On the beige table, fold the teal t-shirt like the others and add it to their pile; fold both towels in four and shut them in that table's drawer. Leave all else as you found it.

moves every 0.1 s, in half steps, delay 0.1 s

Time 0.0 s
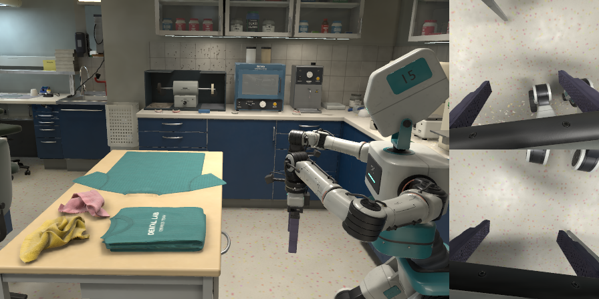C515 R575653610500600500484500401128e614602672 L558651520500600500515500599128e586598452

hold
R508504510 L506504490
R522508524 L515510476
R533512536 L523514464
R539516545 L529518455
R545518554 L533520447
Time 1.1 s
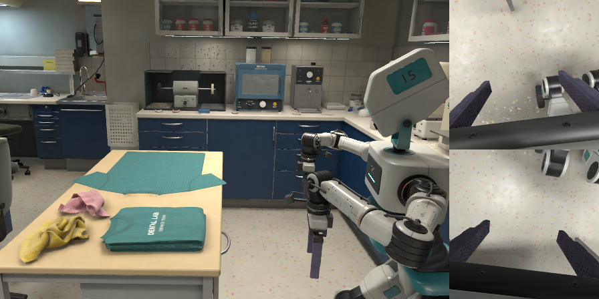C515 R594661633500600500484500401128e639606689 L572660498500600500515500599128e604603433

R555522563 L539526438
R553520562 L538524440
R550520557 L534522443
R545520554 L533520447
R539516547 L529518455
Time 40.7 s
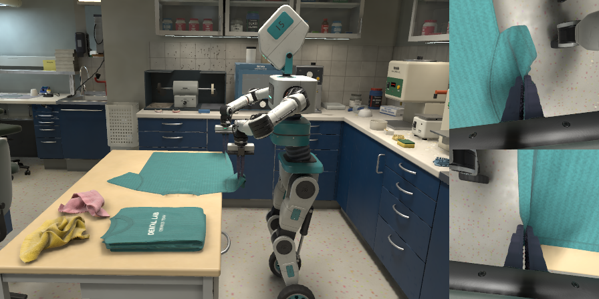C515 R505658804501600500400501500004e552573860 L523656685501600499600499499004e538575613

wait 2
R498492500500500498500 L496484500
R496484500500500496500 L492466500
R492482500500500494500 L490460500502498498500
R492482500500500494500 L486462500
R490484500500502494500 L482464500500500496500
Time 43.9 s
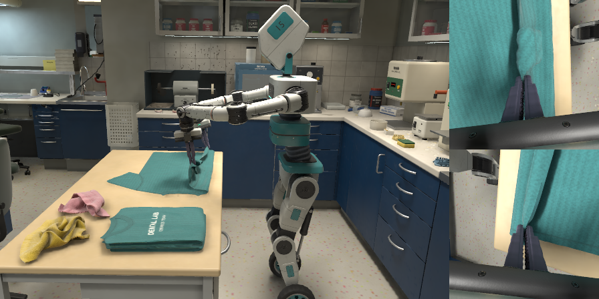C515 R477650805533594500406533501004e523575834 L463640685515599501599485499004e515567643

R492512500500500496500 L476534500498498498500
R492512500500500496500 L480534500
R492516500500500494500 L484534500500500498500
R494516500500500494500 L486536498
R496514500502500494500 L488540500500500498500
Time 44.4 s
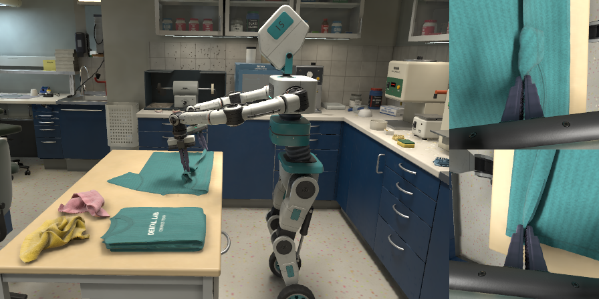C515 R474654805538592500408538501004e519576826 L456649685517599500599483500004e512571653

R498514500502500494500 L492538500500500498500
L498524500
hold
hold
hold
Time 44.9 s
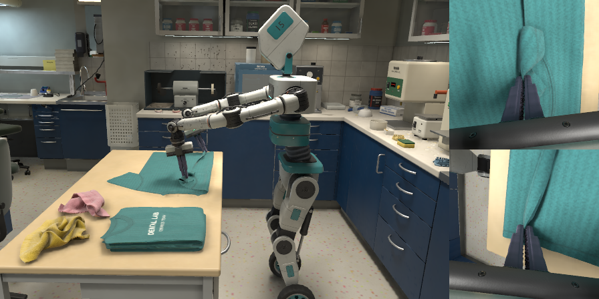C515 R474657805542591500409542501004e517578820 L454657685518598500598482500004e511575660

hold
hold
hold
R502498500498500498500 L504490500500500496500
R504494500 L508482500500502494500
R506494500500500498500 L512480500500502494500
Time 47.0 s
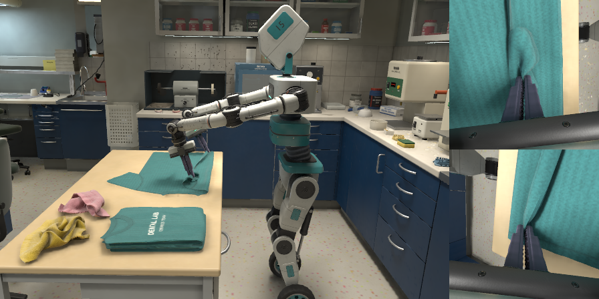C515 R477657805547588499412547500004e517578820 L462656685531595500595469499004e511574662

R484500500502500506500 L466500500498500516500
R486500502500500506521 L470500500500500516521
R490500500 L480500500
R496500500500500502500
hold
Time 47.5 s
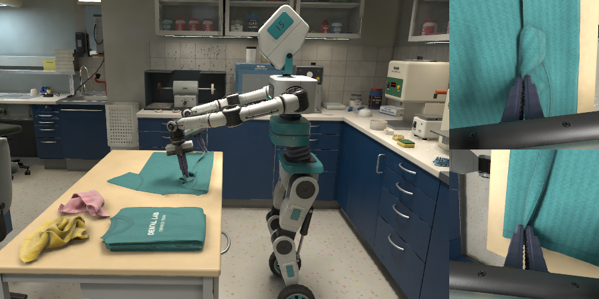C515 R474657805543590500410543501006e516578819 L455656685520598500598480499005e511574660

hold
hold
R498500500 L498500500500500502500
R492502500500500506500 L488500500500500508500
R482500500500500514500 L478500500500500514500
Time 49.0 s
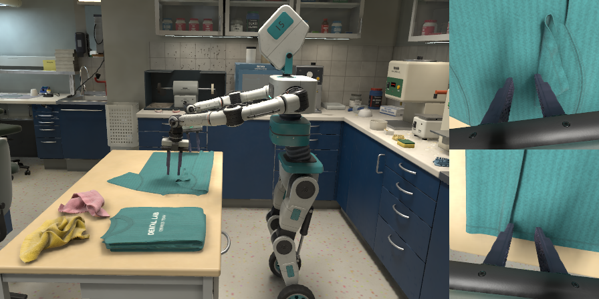C515 R455655805509600500400509501040e520575828 L438651684491600500599509511040e512572654

R482482502500500514500 L482474494504480510500e500482482
R486478502500500504505 L488474490504474506500
R490472500 L488472490504472504500
R492466500 L488468490504472504505
R496460502 L492466490506472504500
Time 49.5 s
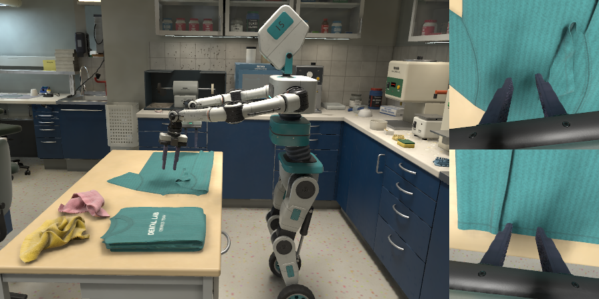C515 R451649805500600501400500501045e521573831 L434644682484599500593515534048e512568650

R496456502500500500505 L494464488506474504500
R496452500 L494464486504474504500
R498452498 L496464488504474504500
R500470500 L498476492504484504500
R500490500 L500492496502494502503
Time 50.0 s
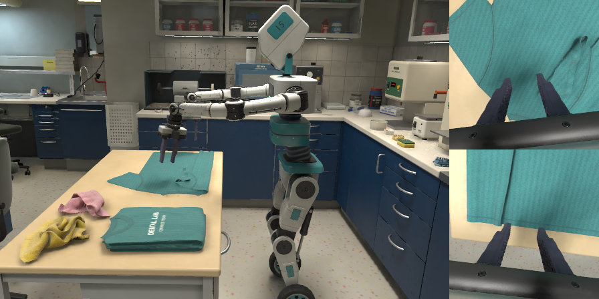C515 R450637805500600500400500501050e520568832 L432634679480598500581517556048e513564646

hold
hold
hold
hold
hold
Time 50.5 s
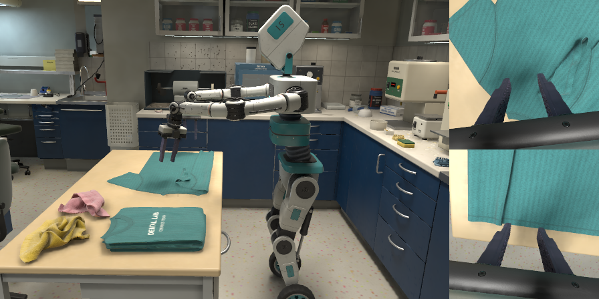C515 R450636805500600501400500501050e520567832 L432634679479598500580517557051e513564645

hold
B504500500
B514500500
B528500500
B542500500
B552500500
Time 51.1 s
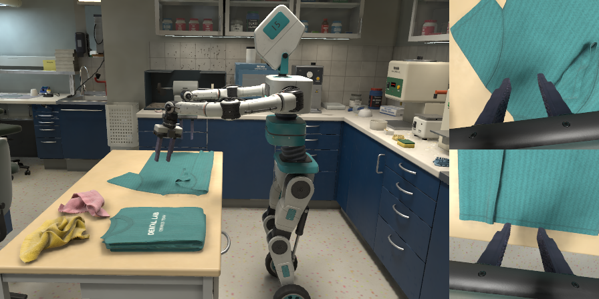C515 R442636805500600501400500501050e514567832 L424633679479598500580517557051e507564645

B557500499
B557500499
B553500500
B546500500
R502498500 B535500500
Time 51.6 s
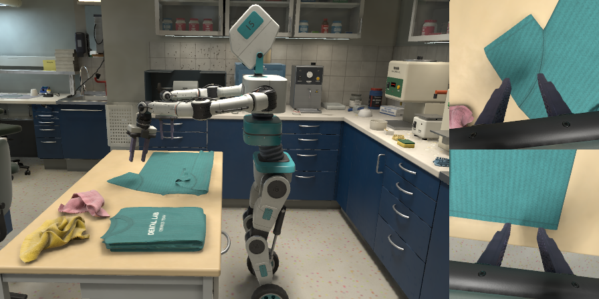C515 R411637806501600501400501501050e484567832 L393634679479598500580517557051e477564645

B521500500
hold
hold
hold
hold
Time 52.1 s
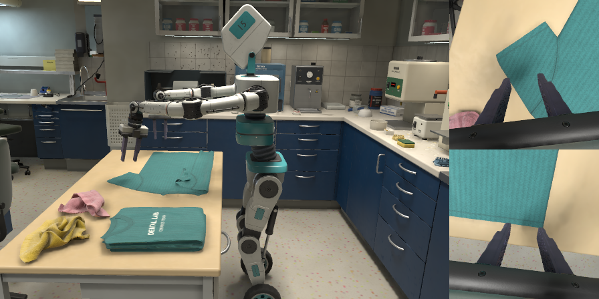C515 R405636806500600501400500501050e474567832 L386633679479598500580517557051e467564645

hold
hold
L500500500
hold
hold
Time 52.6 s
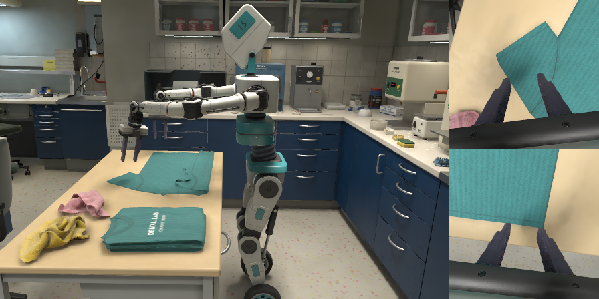C515 R404636806500600501400500501050e474567832 L386634679479598500580517557051e467564645

hold
E500503
E500515
E500528
E500530
hold
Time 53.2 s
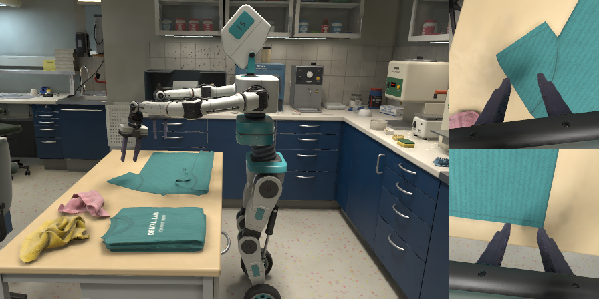C515 R404636806500600501400500501050e474567832 L386634679479598500580517557051e467564645

hold
hold
hold
hold
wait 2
R496508500 L488510500504488502500
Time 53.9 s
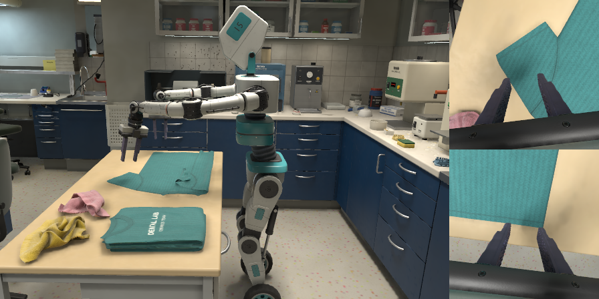C515 R404636806500600501400500501050e474567832 L386634679479598500580517557051e467564645

R490518498 L478520502508474504500
R488522498 L474524504508470506500
R488520500 L474522502508470506500
R490518500 L476520502508472506500
R490520498500500500503 L478522502508472506500
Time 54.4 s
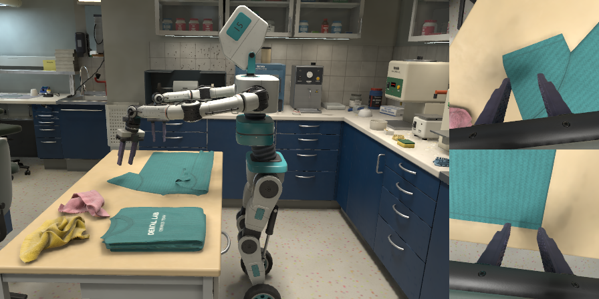C515 R401642805501600501400501501050e472569828 L379640680475597502562515577051e466567650

R490520498 L478522504508472506500
R492520498 L478522504508470506500
R492520500 L478522502508470506500
R492520498 L478520502510472506500
R492520498 L480520502510472506500
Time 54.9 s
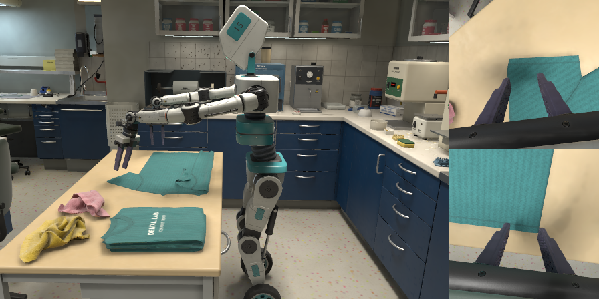C515 R399647805501600500400501501053e471571824 L373646681469595502537510592051e465571656

R494518500500500502500 L484520502508472506500
R496512500 L490512504504484504500
L496504502500496502500e504516506
L498500500e506524506
Le506524506
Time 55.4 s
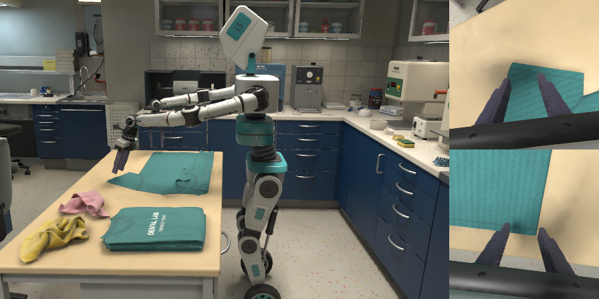C515 R398650805500600500400500501053e470572823 L371648681466594501525508597051e465574659

Le506522508
Le506522510
Le506520510
L500500498e504518510
Le504518514
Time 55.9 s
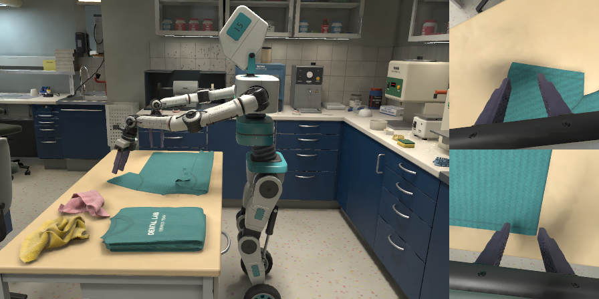C515 R398650805500600501400500501053e470572823 L371648681466594501525508597051e466580661

Le506518516
Le504516518
R500500500500500500503 Le504514518
R498506498 L494508500502490502500
R496514498 L488516502506478504500
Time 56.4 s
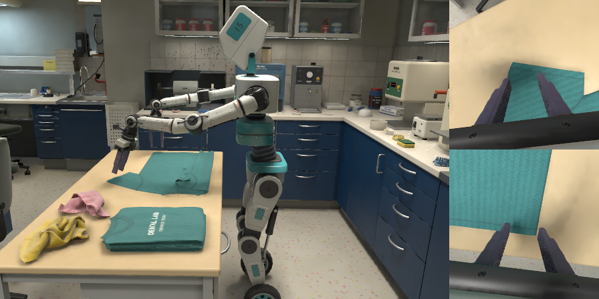C515 R398650805500600500400500501053e470572823 L371648681466594501524507597051e467584666

R496520498 L482520502506478506500
R496520500 L482520504506484506500
R494520500 L484520502506488504500
R494520500 L484518502504488504500
R496520500 L484518502504488506500
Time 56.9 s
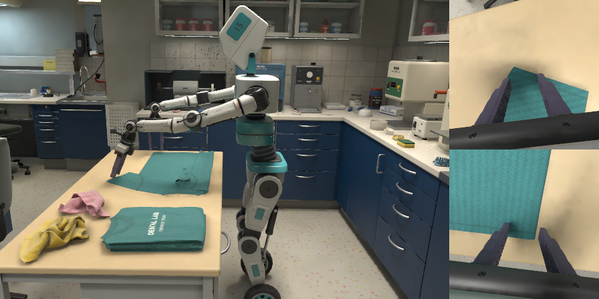C515 R397655805500600500400500501056e469574819 L367654682462593501507502600051e466582671

R498520500 L488518502504490506500e490456538
R498514500 L496514500502492504500e490458534
R500506500 Le496480516
hold
R500500500
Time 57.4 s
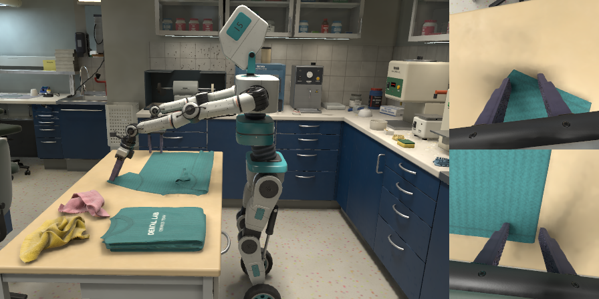C515 R396659804500600501400500501056e469576817 L365657682459591500500500600051e464573679

hold
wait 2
R500502500 L500502502
R500504500 L500504502
R500504500 L500506498
R500504500 L500504498
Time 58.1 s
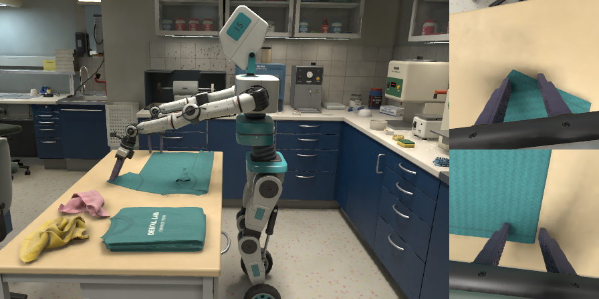C515 R396659805500600500400500501056e469576816 L365658682459591500500501600051e464574678

R500506500 L502504498500500500497
R500508500 L502502500500500500509
R500508500 L502502502
R500508500
L500502500
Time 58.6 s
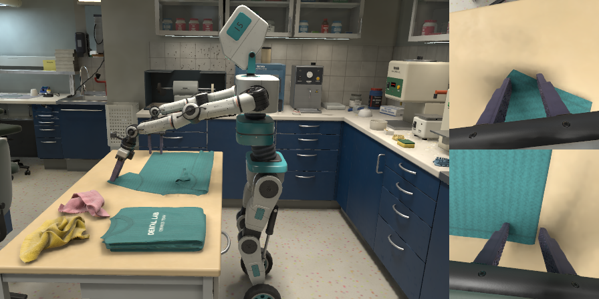C515 R396660805500600501400500501056e469576816 L365659682459591500500500600048e464574679

hold
hold
hold
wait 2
L490500500502500504500e512550468
L492500500502500508500
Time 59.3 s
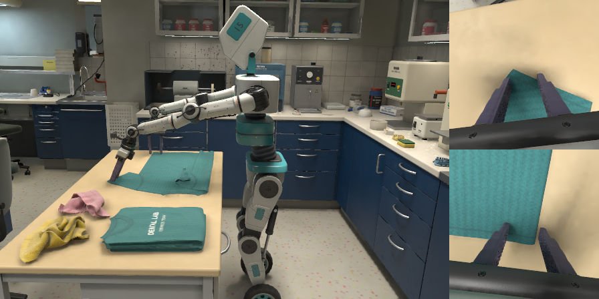C515 R396660805500600501400500501056e468576815 L365658682458591500500500600050e464573679

L506504500500500510500
L508498500500500512500
L506498502500500512500
L502498502500500514500
L502500500500502512500
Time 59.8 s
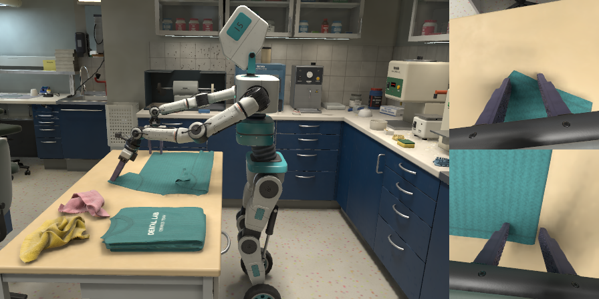C515 R396660805500600501400500501056e468577815 L366658682449586500500500600050e472594666

L502500500
hold
hold
hold
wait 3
L498504500
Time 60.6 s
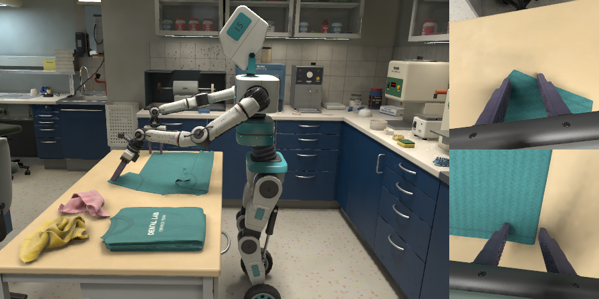C515 R396660805500600501400500501056e468577815 L366658682446584500501500600050e475598662

R500506500 L498506500
hold
L500504500
hold
R500506500498500500494 L500506500500500500494
R504506500
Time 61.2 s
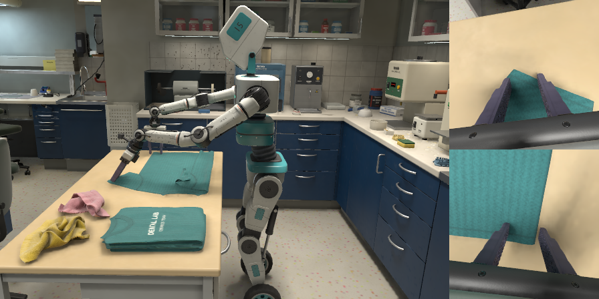C515 R396660805500600501400500501056e468577815 L366658682445584501501500600050e475598663

R506506500500500500489 L500506500500500498490
R504506502 L502508500
R504506500500500500492 L502508500500500500495
R508508500
R506508500500500500497 L500508498500498498496
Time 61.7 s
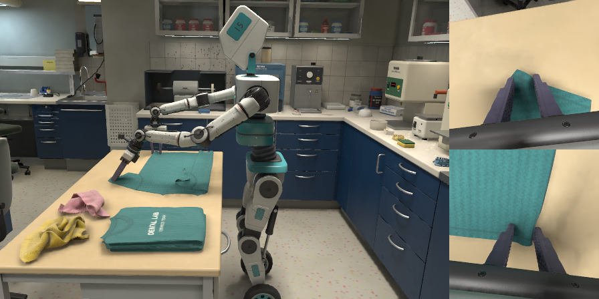C515 R398660804500600500400500500037e469577817 L366659683445584501501500600035e475599663

R508508502
R508508502500500500494 L500508498500500498495
R508508502
R506508502500500500495 L502508498500500498495
R508510502
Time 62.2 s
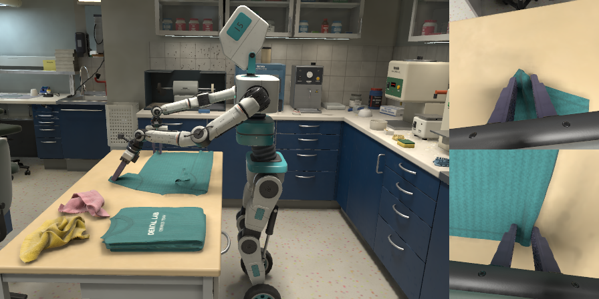C515 R399660804500600500400500500023e470577820 L366659682445584501501500600022e475598663

R508510502500500500495 L502510498500500500496
R508510502
R508510502500500500494 L500508498500500498494
R508508502
R508508502500500498494 L502510500500500498494
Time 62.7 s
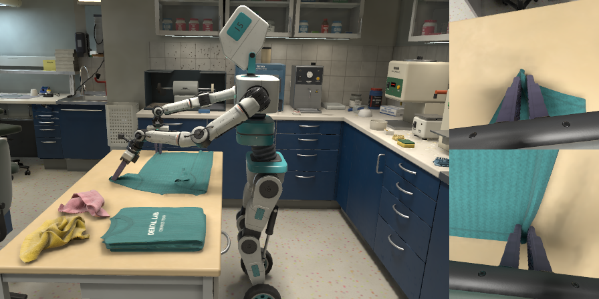C515 R401660804499600500400499500012e472577823 L366659682445584501501499600013e475598663

R512510502500500498494 L502510500500500498494
R510508502 L502508498
R508508502
hold
hold
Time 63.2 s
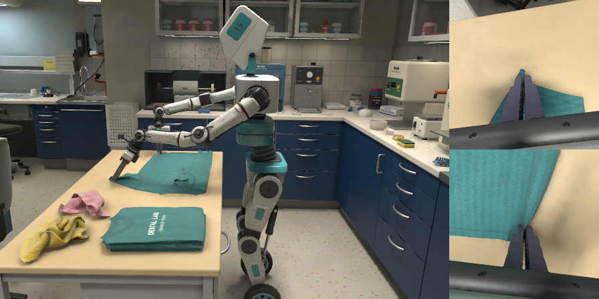C515 R402660804500600500400500500005e473577825 L366659682445584501501499600005e475598663

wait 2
R504500502502500502500 L506482498498498498500
R506490502502500506500 L512456498
R506482502500500508500 L516440500500500498500
R504480502500500508500 L522442500500500496500
R504482502500502508500 L524448500
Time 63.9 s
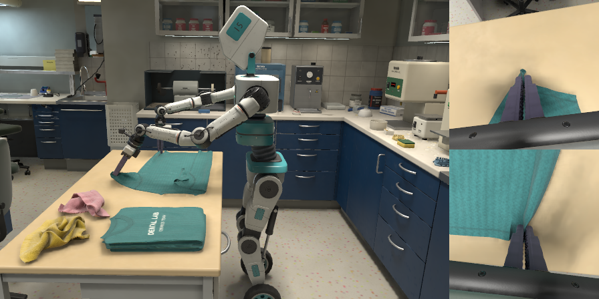C515 R403658805496600500400496500005e475577830 L368651682446584500500500600005e476599660

R506484502500502508500 L526452498498500498500
R508484500500500508500 L532454498498500498500
R510486500500500508500 L536454500500500498500
R512488500500500510500 L542458500500500496500
R512490500498500510500 L548462500500500496500
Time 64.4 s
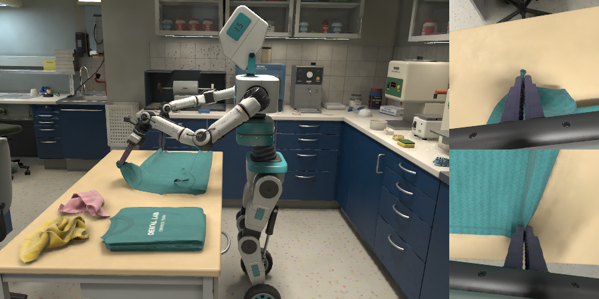C515 R405654805488599501401488501005e479575837 L376637682448585500500501600005e478600654

R514492502498500508500 L552466500
R514492500500500508500 L554472500500500498500
R514494500500500508500 L556478500500500496500
R514496500500500508500 L558482500
R516496500500500508500 L560484500500500496500
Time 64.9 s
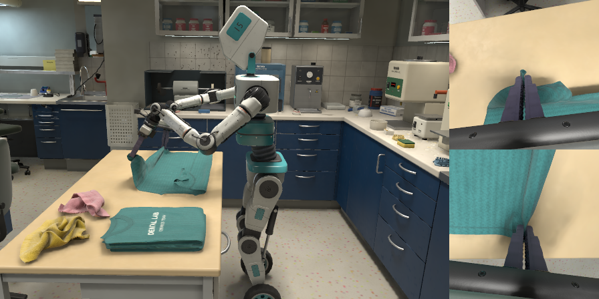C515 R409651805479598500402479501005e485574845 L391628682450586500500501600005e483603648

R516496500500500508500 L562488500e520510478
R516498502500500508500 L562490500
R516498500500500508500 L562496500500500496500
R516500500500500508500 L562500500
R516502500500500508500 L560506502
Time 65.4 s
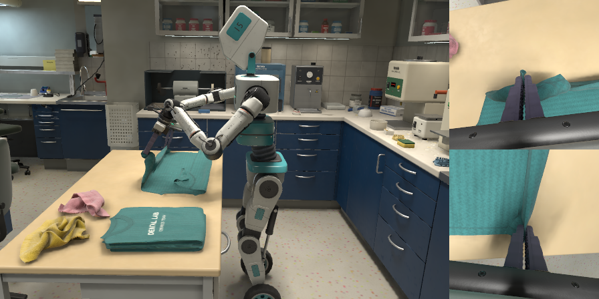C515 R413650805471596501404471501005e491574850 L408624682451587500500501600005e489607643

R514504500500500510500 L560510500500500496500
R514502502500500510500 L560514500
R516504500500500508500 L558516500500500496500
R514504500500500508500 L552518500
R512506500500500508500 L550522500500500496500
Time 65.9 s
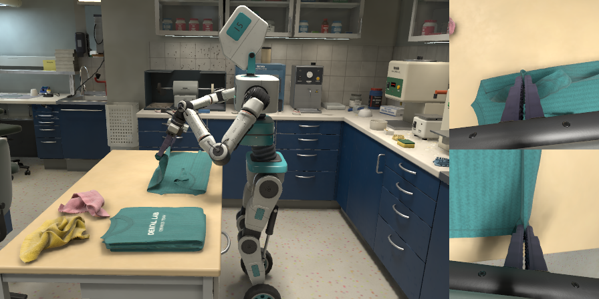C515 R417651805463593501407463501005e497574854 L425627682453588500500501600005e498612639

R512508502500500508500 L548526500
R512508500500500508500 L544528500
R512506500500500510500 L542532500500500498500
R510508500500500510500 L536536500500500496500
R508510500500500508500 L530538500500500496500
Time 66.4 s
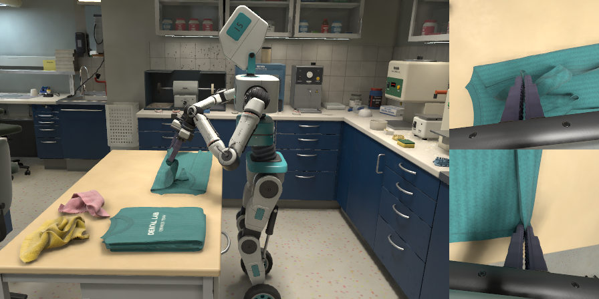C515 R421653805455589501411455501005e501575857 L438634682455589500500500600005e509617635

R506510500500500508500 L524538500500500496500
R504508500500500508500 L520540500
R504508500500500510500 L516540500500500498500
R504508500500500510500 L512542498500500498500
R502508502500500508500 L508544500500500498500
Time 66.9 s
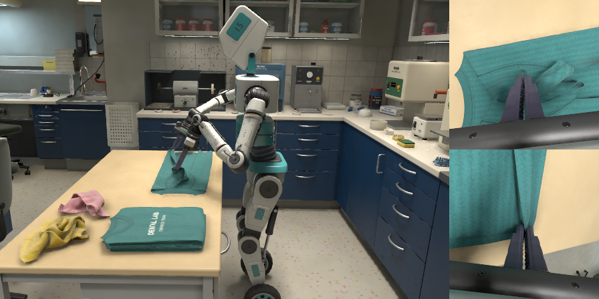C515 R422655805448585501415448501004e505577858 L444645682457590500500501600005e518619633

R502510500500500508500 L506540500500500498500
L504526500
hold
hold
hold
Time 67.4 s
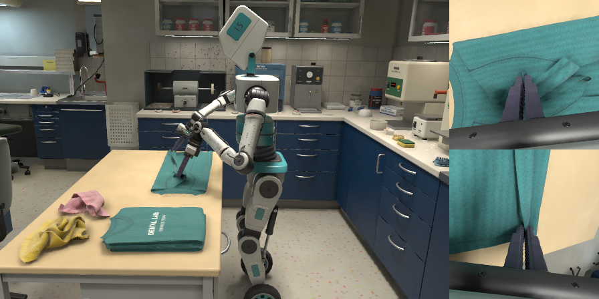C515 R423657805443582501418443501005e507578859 L445653682458591500500500600005e522620632

hold
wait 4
R508500500 L502500500500500504500
R516500500498498502500 L502502500500500506500
R520498502 L502502500500500508500
R518498502500500500520 L502502500500500508520
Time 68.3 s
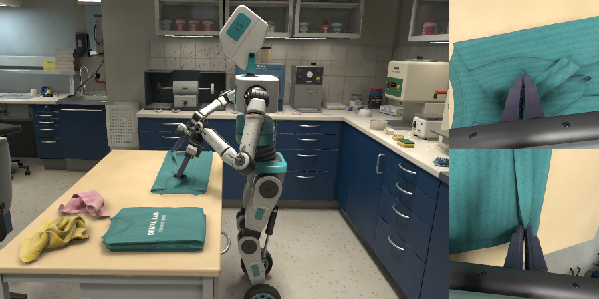C515 R425657805443582500418443500005e508577860 L446653682456590500500500600005e524620631

R512500500500500500500
hold
hold
hold
hold
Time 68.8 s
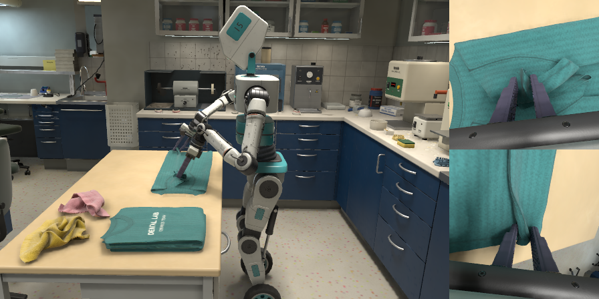C515 R427656805442582500418442500024e510577861 L446654682453588500500500600025e526620630

L502498500
R508500502500500494500 L508498500500500498500
R518500500500500486500 L514496500500500496504
R522500500500500484500 L516494500500500496500
R524500500500500486500 L516492500500500496505
R524498500500500486500 L518490500500500494500
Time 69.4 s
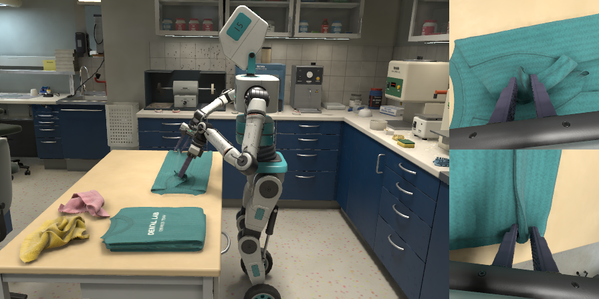C515 R430657805449586500414449501025e509576861 L448653682455589500500500600029e526620630

R528498500500500484505 L516488500500500494504
R530496500500498484500 L516486498500500494500
R532494502502498484510 L518482498500500494503
R536492500502498484500 L518480498500500492500
R538490500500496486505 L518478500500500492503e482494498
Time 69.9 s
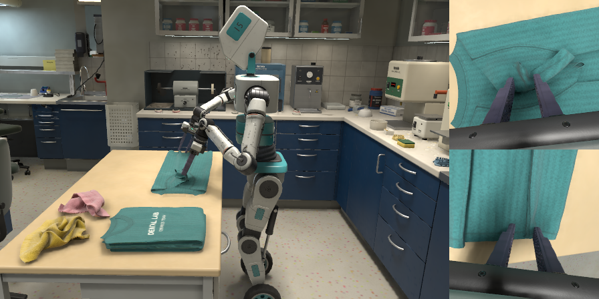C515 R438656805462593500407462500035e510573862 L453649682460591500500500600037e525620630

R536486500500496486500 L514476500500500492500e476490496
R536482498502496484504 L510474498500500492504e470488494
R534478496504486486500 L502472500500500492500e462484492
R532474494506476488504 L496472502500500494504e456478492
R530468490506472488500 L492470504500500494500e452474492
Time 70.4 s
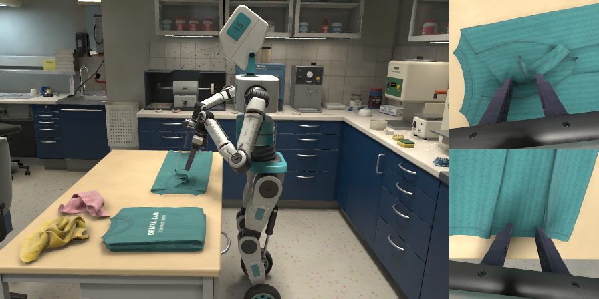C515 R448651805475597499403475493044e511570863 L456642681466594500500500600044e517617629

R528460488504472488504 L488470504500500494504e450472492
R528450488504472488500 L484468506500500494500e446464490
R528446486506470488503 L480466506500500494504e444456488
R526442482506470488500 L474462506500500494500e442450490
R524442482506474488500 L474464508500500494500e448452494
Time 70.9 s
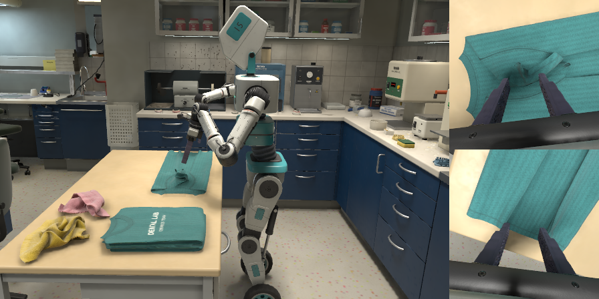C515 R456639801486599499407486465055e510566863 L453633683471596500500500600056e503607627

R514462490504484492500 L484478506e470470496
R504488496500494498500 L494492502
R500500500
hold
hold
